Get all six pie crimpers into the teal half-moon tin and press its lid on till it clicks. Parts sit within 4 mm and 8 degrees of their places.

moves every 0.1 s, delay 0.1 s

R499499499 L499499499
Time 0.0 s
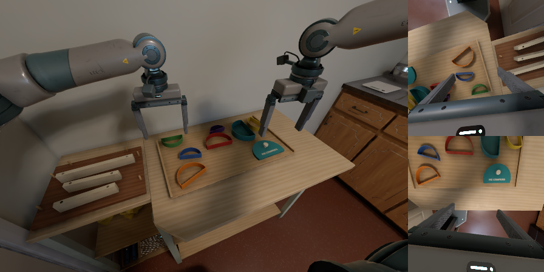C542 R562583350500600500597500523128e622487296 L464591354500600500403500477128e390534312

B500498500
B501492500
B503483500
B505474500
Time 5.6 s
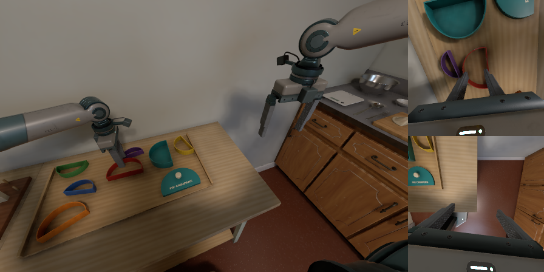C542 R562583350500600500597500523128e622488296 L406635359500600500532500405048e358557289

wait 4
L500498498
hold
hold
hold
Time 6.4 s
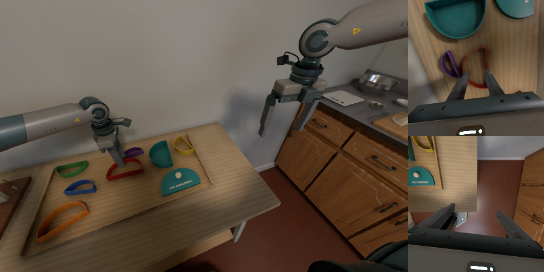C542 R562583350500600500597500523128e622488296 L406635359500600500532500405048e358557289

L501506499
L501513499
L501523499
L500527499
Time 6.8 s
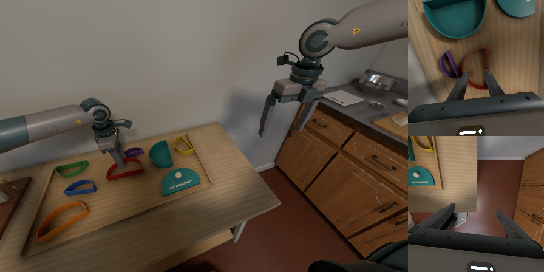C542 R562583350500600500597500523128e622488296 L407638359500600500532500405048e358559289

L500525499
L500519500
L500511499
L500505499500500500518
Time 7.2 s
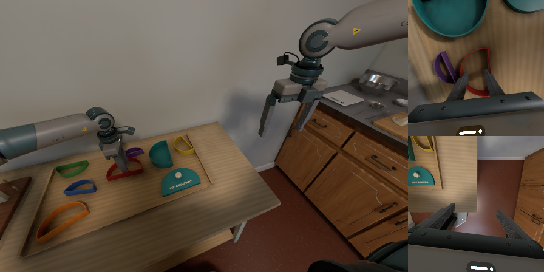C542 R562583350500600500597500523128e622488296 L407645359500600500532500405048e359563290

hold
L500498499
L499494499
L499488499
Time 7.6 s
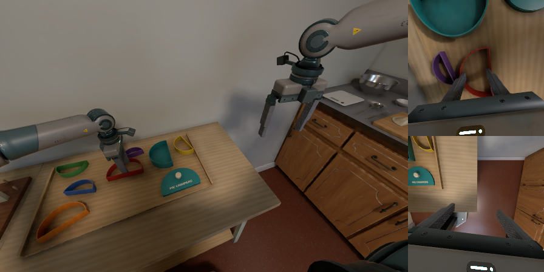C542 R562583350500600500597500523128e622488296 L407646359500600500532500405062e359563290

L500475499
Re498501503 L502464500500498500500e501480502
L508462503500490500500
L517469507500480500500
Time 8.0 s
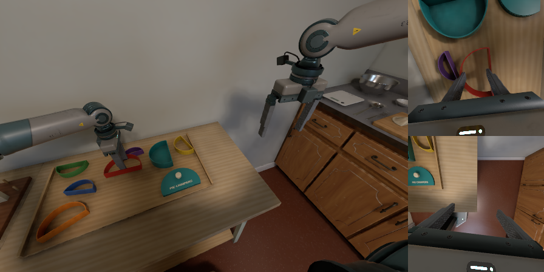C542 R562583350500600500597500523128e622488296 L407636359500600500535500406062e359558290

L530481512500465500500
L540490518500452500500
L548497521500442500500
L552500522500438500500
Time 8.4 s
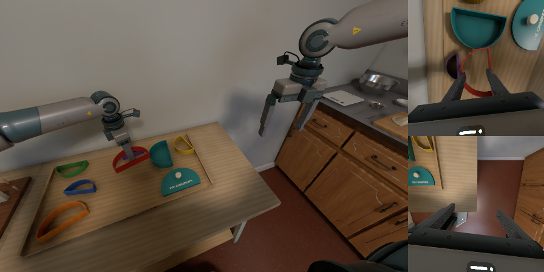C542 R562583350500600500597500523128e622488296 L417632364500600500569500427062e364556295

L553501523500436500500
L552503523500436500500e545501533
Re498503502 L548504521501441500500e544502529
L542506518501448500500
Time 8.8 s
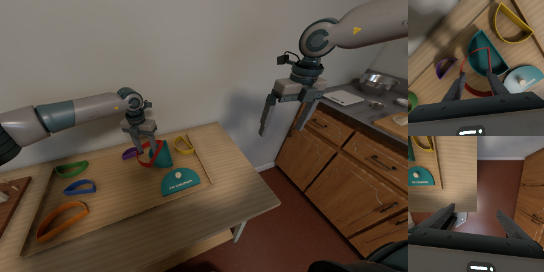C542 R562583350500600500597500523128e622487296 L434632372500600499600500492062e377556306

L530505513501462500500
L519504507501476500500
L508501503501488500500
hold
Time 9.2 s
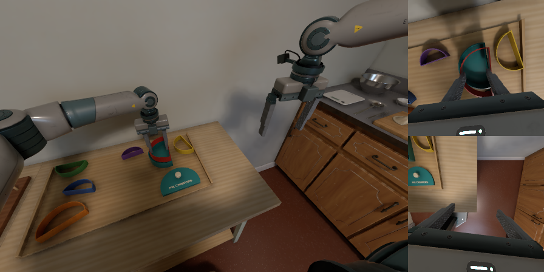C542 R562582350500600500597500523128e622487295 L445634376500600500594500535062e388557313

hold
hold
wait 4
L498499499
hold
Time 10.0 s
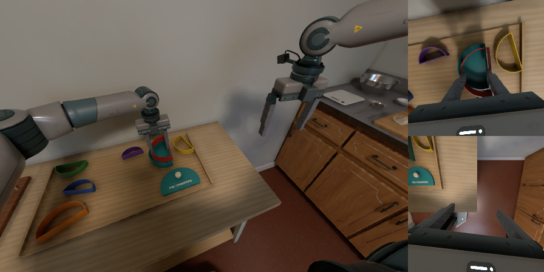C542 R562582350500600500597500523128e622487295 L445634377500600500593500536062e388557313

hold
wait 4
L499499498500499500500
L497500499500498500500
L496501499500497500500
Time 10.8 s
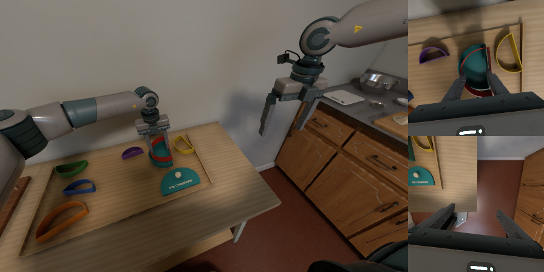C542 R562582350500600500597500523128e622487295 L444634377500600500593500536062e388557313

L494502500500497500500
L494502500500497500500
L494502500500497500500
L495502500500497500500
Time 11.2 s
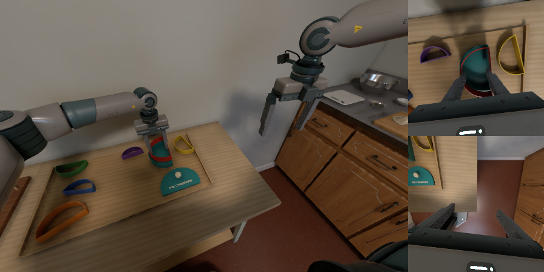C542 R562582350500600500597500523128e622487295 L442635377500600500592500540062e387557313

L497504499
L499505499
L499506498
L500506499
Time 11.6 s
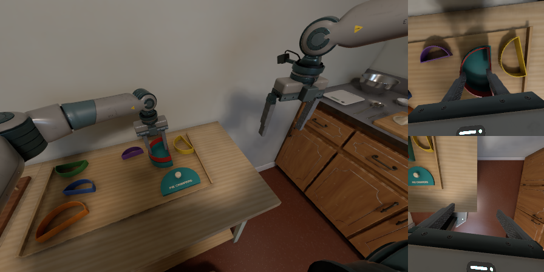C542 R562582350500600500597500523128e622487295 L442636377500600500591500542062e387558313

L499499499
hold
hold
hold
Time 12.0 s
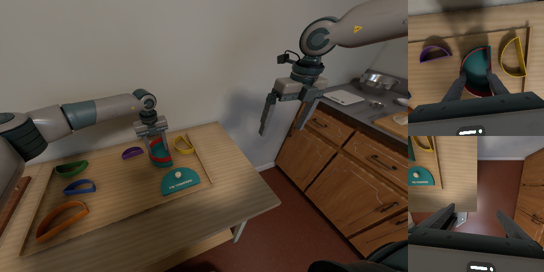C542 R562582350500600500597500523128e622487296 L442636377500600500591500542062e387559313

hold
hold
L500496498
L500494498
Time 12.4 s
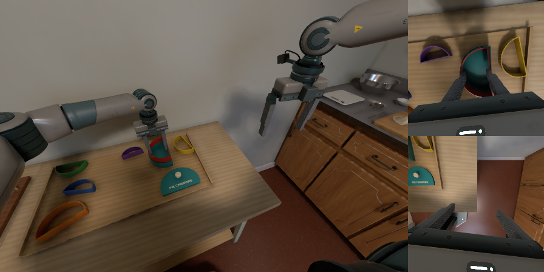C542 R562582350500600500597500523128e622487295 L442636377500600500591500542062e387558313

L501492498
L502492498
L505493498
L507496498
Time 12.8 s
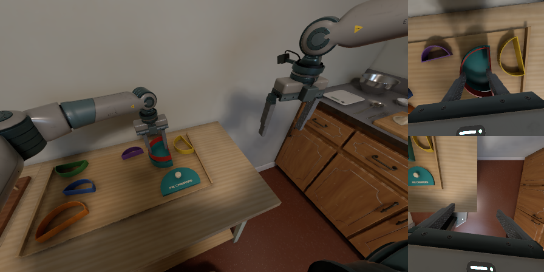C542 R562582350500600500597500523128e622487295 L443634377500600500591500541062e387557313

hold
hold
hold
hold
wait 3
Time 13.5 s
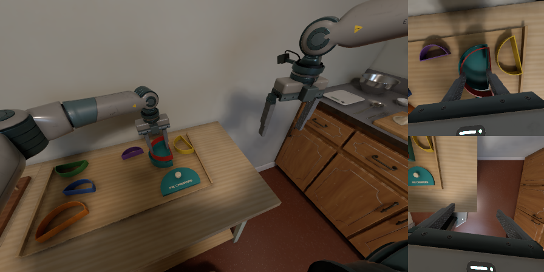C542 R562582350500600500597500523128e622487295 L444634377500600500591500541062e388557313

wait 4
L497500499
L494501499
L493502499
L494503499
L496504499
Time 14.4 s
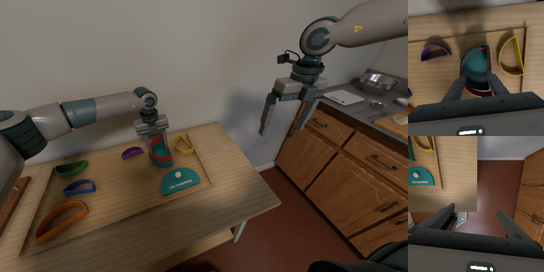C542 R562582350500600500597500523128e622487295 L443634377500600500591500542062e387557313

L498505499
L499506499
L500506499
L500506499
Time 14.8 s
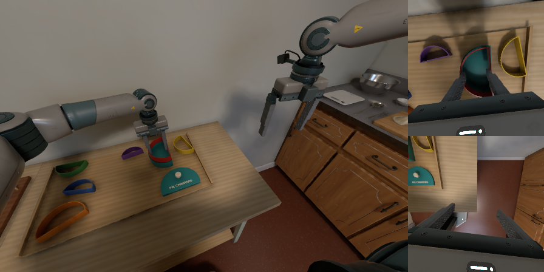C542 R562582350500600500597500523128e622487295 L442636377500600500591500542062e387558313

L499499499
hold
hold
hold
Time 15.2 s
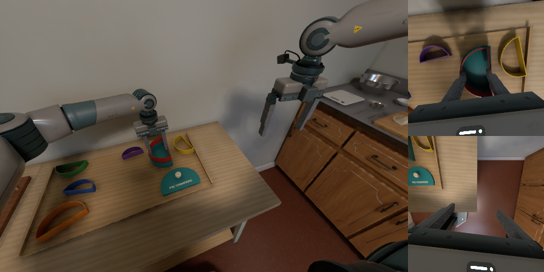C542 R562583350500600500597500523128e622487295 L442636377500600500591500541062e387559313

hold
hold
L500496498
L500493499
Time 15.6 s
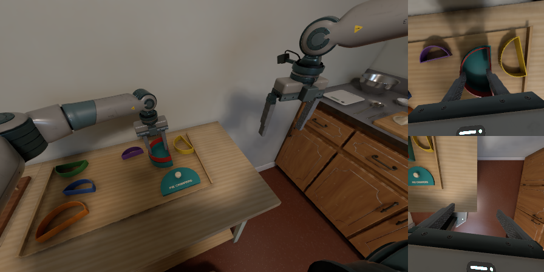C542 R562582350500600500597500523128e622487295 L442636377500600500591500542062e387558313

L501491499
L502490498
L505493498
L507495497
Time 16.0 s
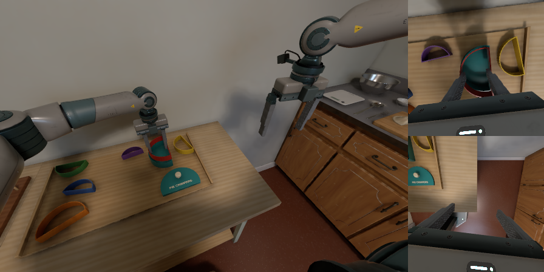C542 R562582350500600500597500523128e622487295 L443634377500600500591500541062e387557313

hold
hold
L500499499
hold
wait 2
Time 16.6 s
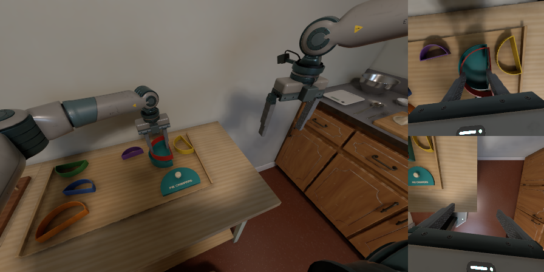C542 R562582350500600500597500523128e622487295 L444633377500600500591500541062e388557313

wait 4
L498500499
L497500499
L495501499
L495502499500499499500
L494502499
L495502499
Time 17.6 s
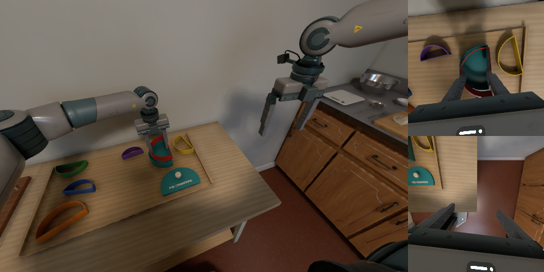C542 R562582350500600500597500523128e622487295 L443634377500600500591500542062e387558313

L496502499
L497504499
L498505499
L499506499
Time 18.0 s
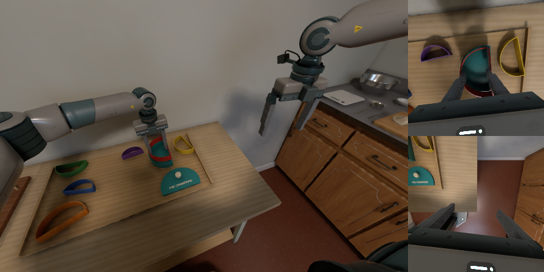C542 R562582350500600500597500523128e622487295 L442635377500600500591500542062e387558312

L500506499
L500506499
L499499499
L499499498
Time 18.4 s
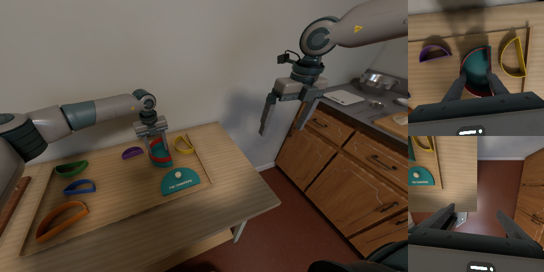C542 R562582350500600500597500523128e622487296 L442637377501600500591499542062e387559313

hold
hold
hold
hold
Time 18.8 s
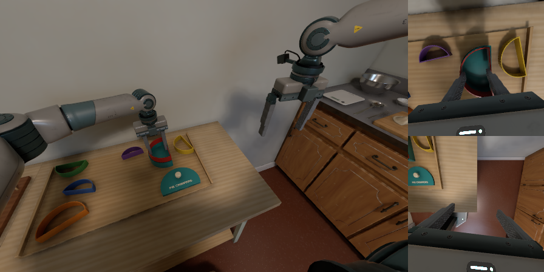C542 R562582350500600500597500523128e622487295 L442636377501600500591499542062e387559312

L500496499
L500493499
L501490499
L502490498
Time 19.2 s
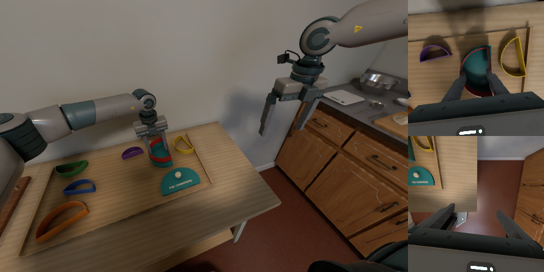C542 R562582350500600500597500523128e622487295 L442635377500600500591500542062e387558312

L505492498
L507495498
hold
hold
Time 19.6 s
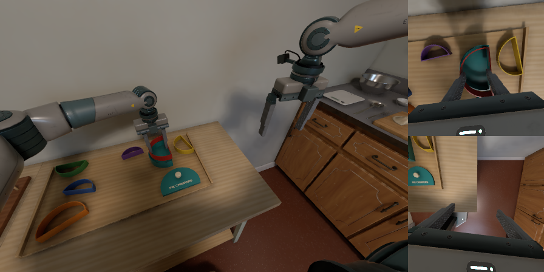C542 R562582350500600500597500523128e622487295 L444633377500600500591500542062e388557313

hold
hold
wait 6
L499500498
L497501499
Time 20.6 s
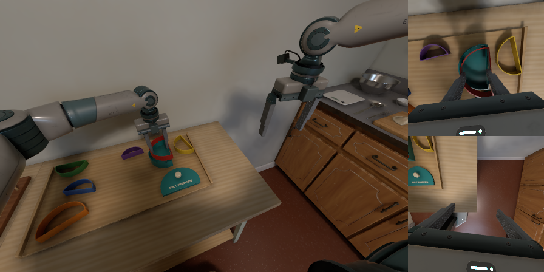C542 R562582350500600500597500523128e622487295 L444633377500600500591500542062e388557313

L495502499
L493503500
L493503499
L495504499
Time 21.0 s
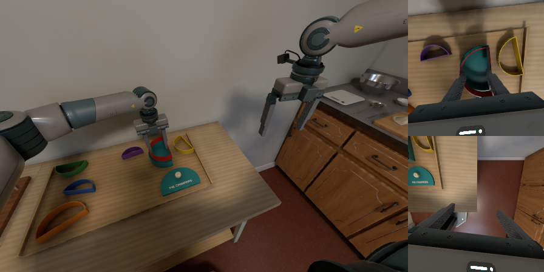C542 R562582350500600500597500523128e622487295 L442634377500600500591500542062e387558313

L498505499
L499506499
L500506499
L500506498
